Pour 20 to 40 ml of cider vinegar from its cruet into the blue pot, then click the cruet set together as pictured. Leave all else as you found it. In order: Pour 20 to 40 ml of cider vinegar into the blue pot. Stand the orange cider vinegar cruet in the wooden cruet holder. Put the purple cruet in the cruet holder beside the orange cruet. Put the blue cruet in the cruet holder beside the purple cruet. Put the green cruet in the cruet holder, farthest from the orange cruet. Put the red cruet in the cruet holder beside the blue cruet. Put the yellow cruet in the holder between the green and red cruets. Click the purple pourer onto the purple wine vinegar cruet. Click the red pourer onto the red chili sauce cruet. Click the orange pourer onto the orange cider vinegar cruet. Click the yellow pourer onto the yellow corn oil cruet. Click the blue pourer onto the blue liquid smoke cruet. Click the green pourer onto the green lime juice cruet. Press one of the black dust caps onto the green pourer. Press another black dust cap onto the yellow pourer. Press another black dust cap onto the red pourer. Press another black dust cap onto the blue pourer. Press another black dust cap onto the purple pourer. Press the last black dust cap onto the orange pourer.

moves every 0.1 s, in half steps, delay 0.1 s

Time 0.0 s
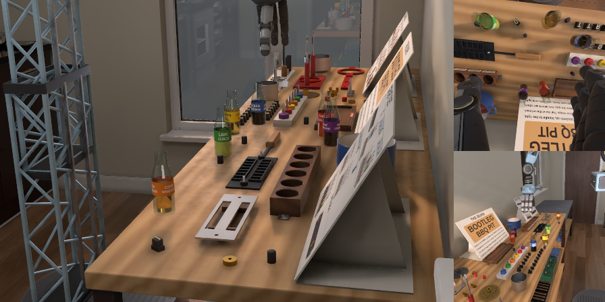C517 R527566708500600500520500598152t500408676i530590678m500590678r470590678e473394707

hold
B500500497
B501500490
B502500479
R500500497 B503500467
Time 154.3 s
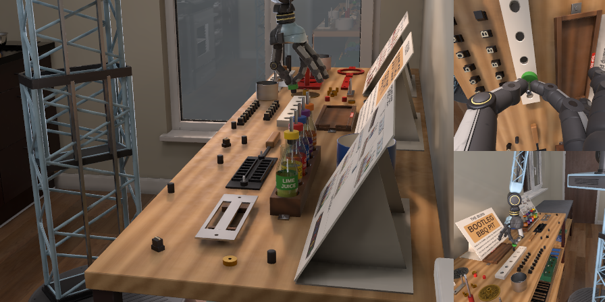C517 R547603772510599495589489457001t500486675i530600674m500510676r470599675e504423772

R469462375501506502500m500458473r500496501
R469464375498506501500
R469464375498506501500
R470462376498506501500
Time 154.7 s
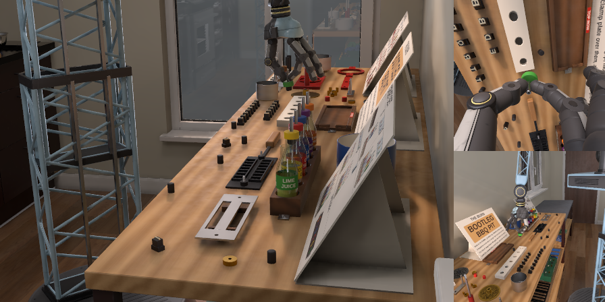C517 R541595747509599495588489453001t500486675i530595676m500510676r470594676e503414751

R469464375498508501500
R469464375498506501500
R470464376500506500500
R469462375500506500500
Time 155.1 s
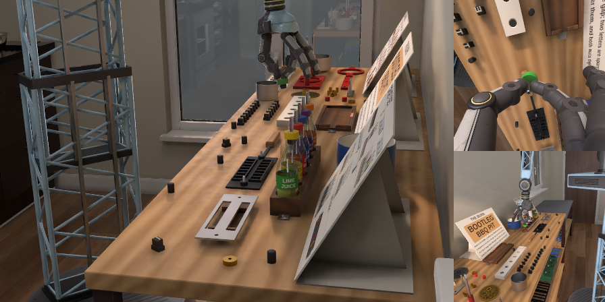C517 R534587719509599494585489449001t500486675i530595676m500510676r470594676e498406731

R471462374500508500500
R469464375498508501500
R470464376498508501500
R472466375498506501500
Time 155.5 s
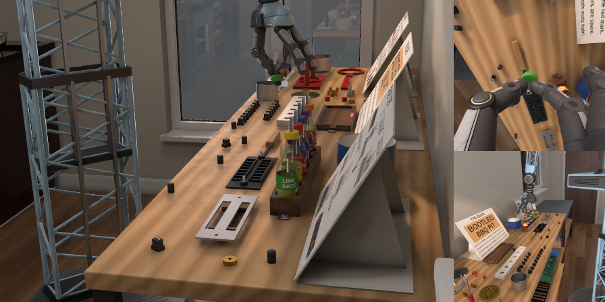C517 R529581697508599494583489445001t500486675i530595676m500510676r470594676e489400711

R475468373500506500500
R477472371500508500500
R482474369498508501500
R488476370498508501500
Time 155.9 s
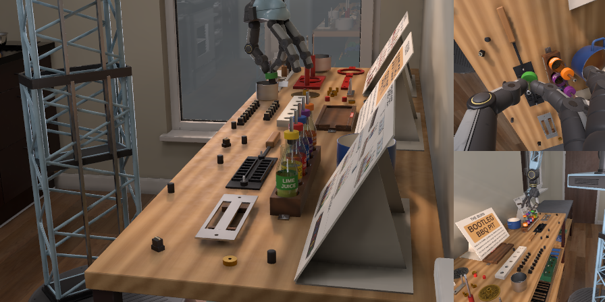C517 R524574671508599493580489441001t500486675i530595676m500510676r470594676e479398693

R491480370500506500500
R494484367500506500500e454514416
R496486366500506500500
R502490368499506498500
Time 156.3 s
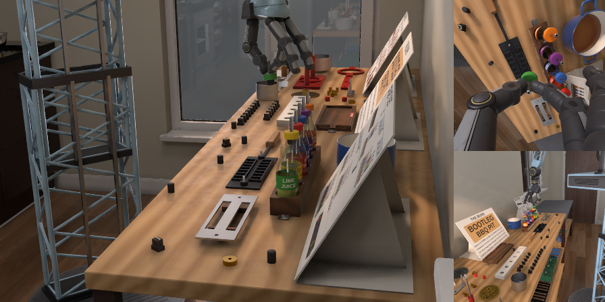C517 R522570644507599493577490437001t500486675i530595676m500510676r470594676e470400677

R507494370497506500500
R510496367497506500500
R510500367
R510506367499504498500
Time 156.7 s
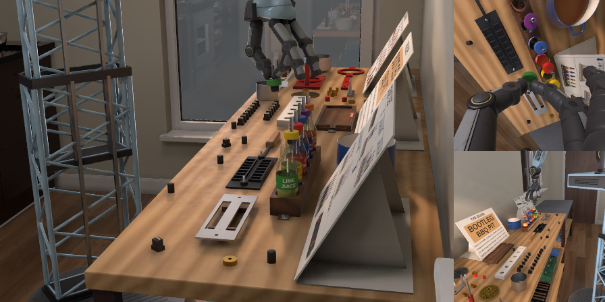C517 R524569617507599492575490434001t500486675i530595676m500510676r470594676e465408664

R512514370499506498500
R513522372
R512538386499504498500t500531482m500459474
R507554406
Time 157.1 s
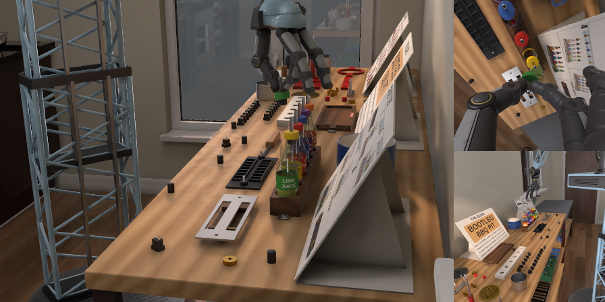C517 R527573591506599492573490432001t500486675i530595676m500510676r470594676e464423651

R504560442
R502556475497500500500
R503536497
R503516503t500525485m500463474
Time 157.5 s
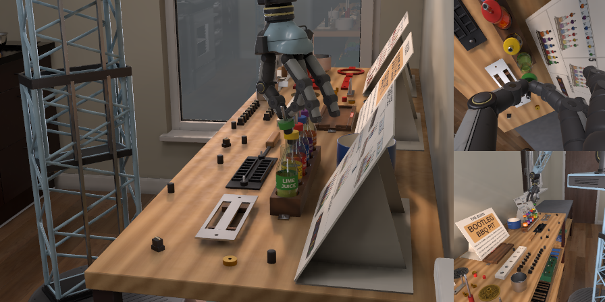C517 R527584580506600492572490431000t500491673i530595676m500506675r470594676e465435645

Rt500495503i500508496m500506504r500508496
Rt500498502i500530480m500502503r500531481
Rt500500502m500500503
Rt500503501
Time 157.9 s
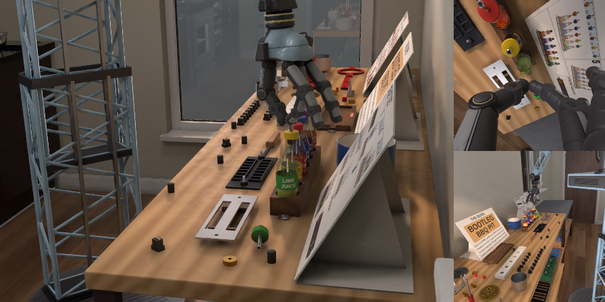C517 R527585580506599491572489432000t500487675i530612667m500509678r470613667e466435646

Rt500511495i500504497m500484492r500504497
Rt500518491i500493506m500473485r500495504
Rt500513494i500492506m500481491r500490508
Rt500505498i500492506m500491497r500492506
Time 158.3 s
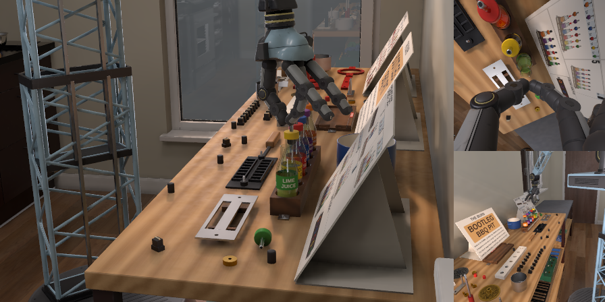C517 R527585580506599491572489432000t500490675i530620661m500507678r470620661e466435646

Rt500501499i500492506m500497499r500492506
R497496497500504500500t500500499i500495504m500498499
R497486490500512500500t500491500i500501499m500508500r500502499
R493476479500524500500t500480500i500510492m500521500r500510492
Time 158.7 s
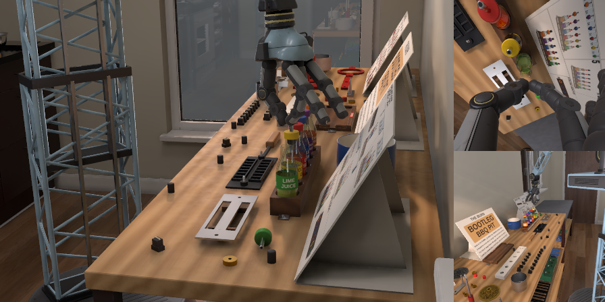C517 R527585580506599491571489430000t500488676i530611667m500508678r470612668e466434646

R490470469502540499500t500476500i500513490m500526500r500510492
R487470462503552500500i500510492
R485472460503558500500r500505496
R488474463501560502500m500504500r500505496
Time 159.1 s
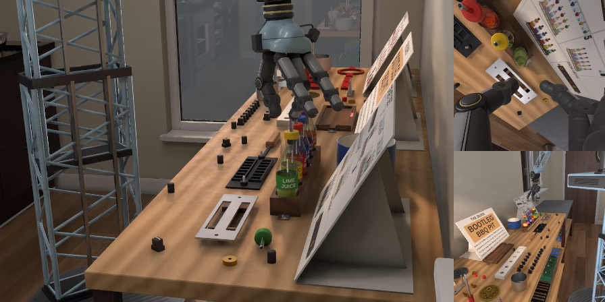C517 R525579573504600491547490412043t500466676i530624658m500532678r470619662e468434647

R489474468500562500500i500503497m500501500r500505496
R490476469500562500500r500503497
R490476469500562500500t500501500
R490478469500562500500m500499500
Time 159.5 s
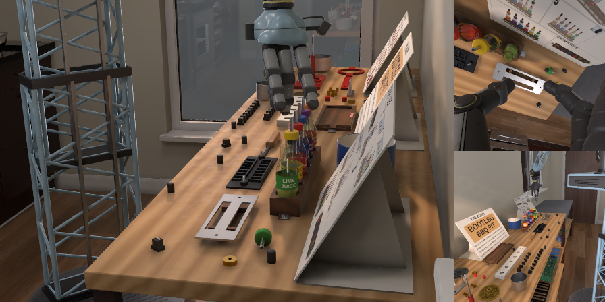C517 R523574566500600491505491401048t500463676i530622660m500534678r470624658e471436650

R489480471502562499500
R490480472502560499500
R489480471500560500500
R490478469500560500500
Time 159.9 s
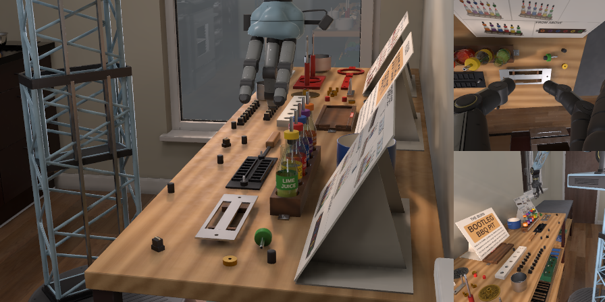C517 R521569560497600493462492408046t500464676i530622659m500534678r470625657e474439650

R489480471500562500500
R489480471502562499500
R489480471502562499500
R490478469500560500500
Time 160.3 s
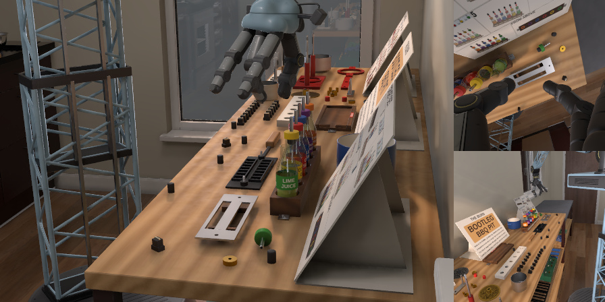C517 R518564553494600496423493437046t500464676i530622659m500534678r470625657e475444648

R489480468499560498500
R489478468499562498500
R485476466500562497500
R485474463502560499500
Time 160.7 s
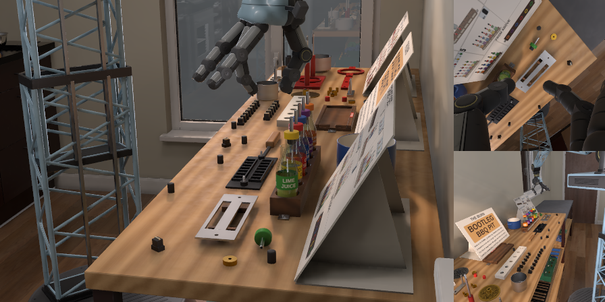C517 R516561548494600498405493471046t500464676i530622659m500534678r470625657e474449646

R484472459500558500500
R485478460500552500500
R488484466499540498500
R490492475499526498500
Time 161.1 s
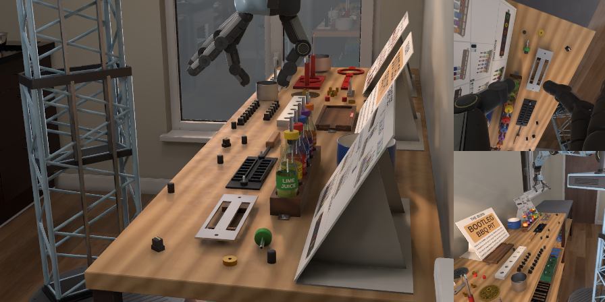C517 R514556540494600501401494509046t500464676i530622659m500534678r470625657e470458641

hold
hold
R500500500
hold
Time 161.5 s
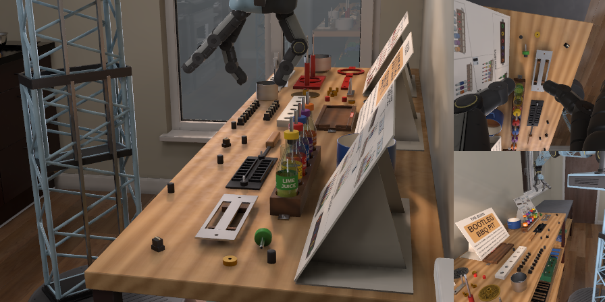C517 R513555538494600501402494517046t500464676i530622659m500534678r470625657e469459639

hold
hold
hold
R497498500
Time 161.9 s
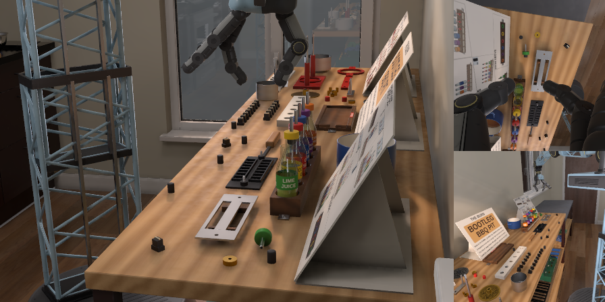C517 R513555538494600501402494517046t500464676i530622659m500534678r470625657e469459639

hold
hold
hold
R500502500
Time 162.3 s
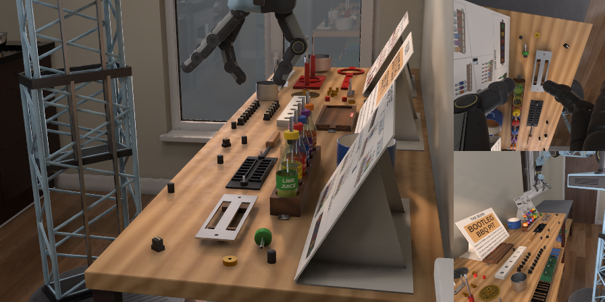C517 R512555537494600501402494517046t500464676i530622659m500534678r470625657e469459639

R500508500e499508498
R500516500e499516498
R500526500e499526498
R500534500e500534500
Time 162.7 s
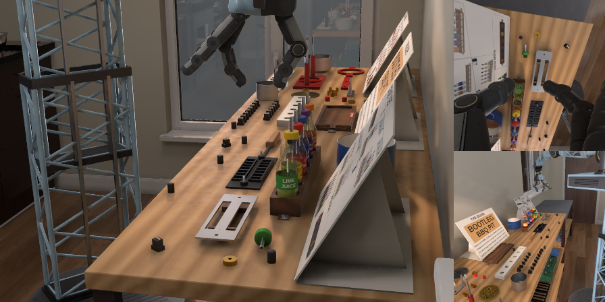C517 R512557537494600501402494517046t500464676i530622659m500534678r470625657e469462639

R500542500e500542500
R500550500e500548500
R500552500e500550500
R498552501e500548500
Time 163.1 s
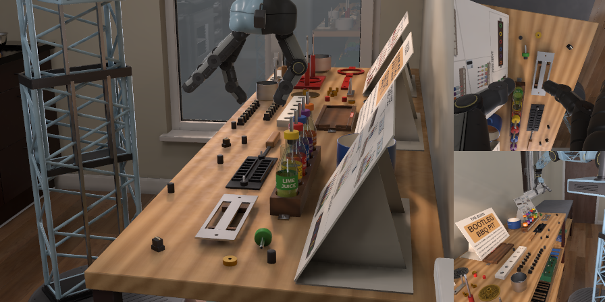C517 R512567537494600501402494517046t500464676i530622659m500534678r470625657e469472639

R500548500e500546500
R500542500e500544500
R500542500e500544500
R500544500e500544500
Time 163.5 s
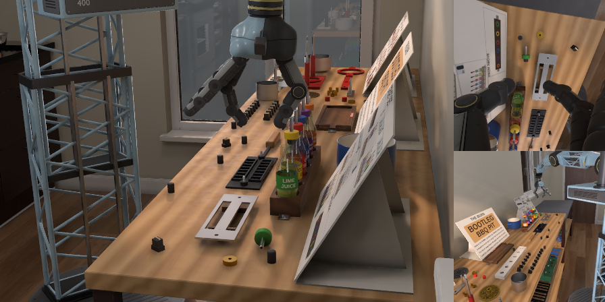C517 R512576537494600501402494517046t500464676i530622659m500534678r470625657e469481639

R500542500e500542500
R500540500e500540500
R498544501e500544500
R498546501e500546500
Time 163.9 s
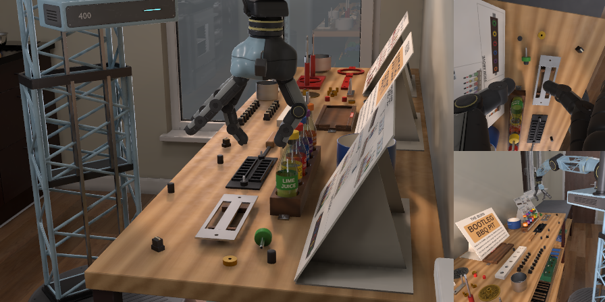C517 R512585538494600501402494517046t500464676i530622659m500534678r470625657e469490639

R500546500e500548500
R500546500e500548500
R500546500e500548500
R500546500e500548500
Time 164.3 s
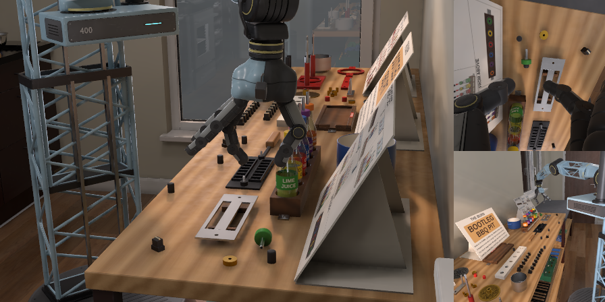C517 R512595538494600501402494517046t500464676i530622659m500534678r470625657e469499639

R500548500e500548500
R500546500e500548500
R500548500e500548500
R500546500e500546500
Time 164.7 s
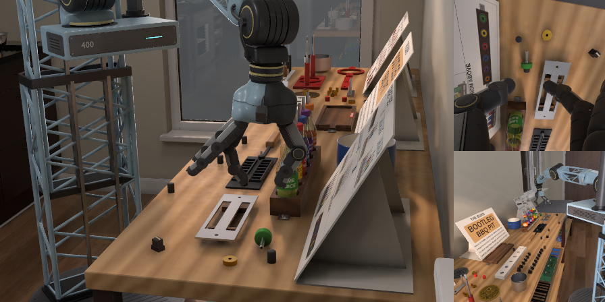C517 R512604537494600501402494517046t500464676i530622659m500534678r470625657e469509639

R498544501e500544500
R500546500e500546500
R500546500e500546500
R500542500e500542500
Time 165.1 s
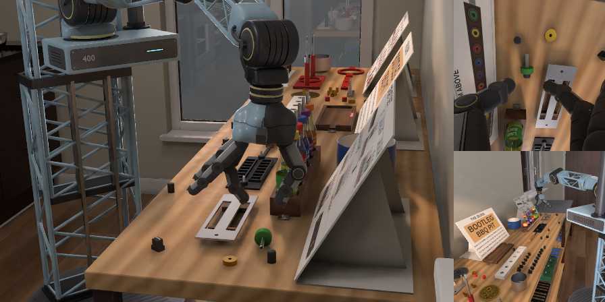C517 R512614538494600501402494517046t500464676i530622659m500534678r470625657e469519639

R500530500e498536501
R498520501e500526500
R500510500
hold
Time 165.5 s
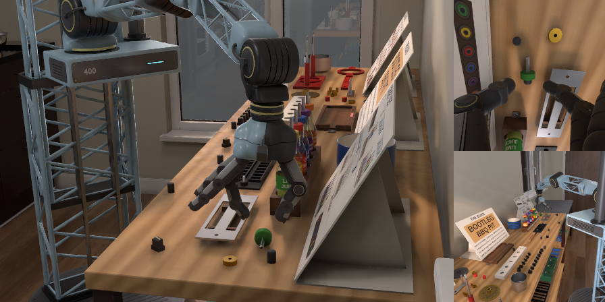C517 R512620537494600501402494517046t500464676i530622659m500534678r470625657e469524639

hold
hold
hold
R498502501
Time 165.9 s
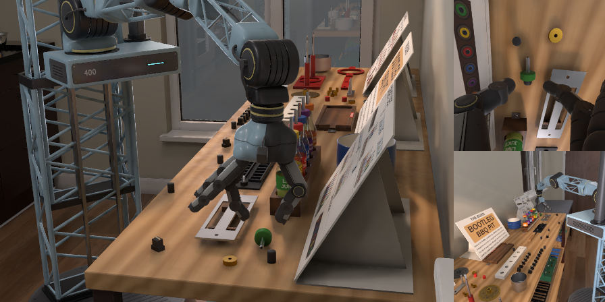C517 R512620537494600501402494517046t500464676i530622659m500534678r470625657e469524639

R499518498500496500500
R499534498502492499500
R499544498502492499500
R500540500500496500500t500501500i500503498m500498500
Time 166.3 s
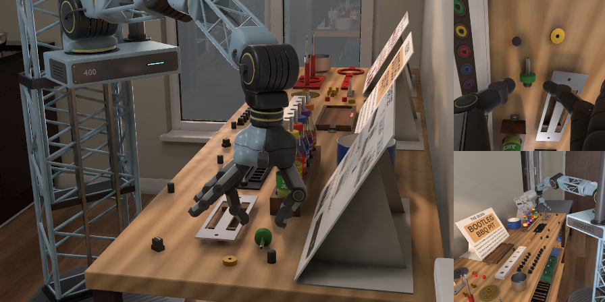C517 R512624537495600501401495514046t500464676i530622659m500534678r470625657e468527638

R501536502t500501500
R501530502t500503500i500501499m500494499r500498502
R500518500t500501500i500501499m500499500r500501500
Rm500499500
